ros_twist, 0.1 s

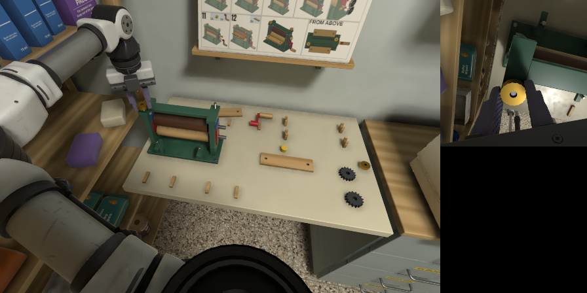R 702 332 197, 0 0 -100, 45 -89 0, 29. Base. Head 10 50. Camera 246 14 605, 64 12 -76, 18 -98 0

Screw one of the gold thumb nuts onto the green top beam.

twist: {linear: {x: 0.000, y: -0.003, z: 0.000}, angular: {x: 0.00, y: 0.00, z: -1.97}}
gripper: {position: 0.001}
cmd_vel: {linear: {x: 0.000, y: 0.000}, angular: {z: 0.00}}
head: {pan: 0.00, tilt: 0.00}
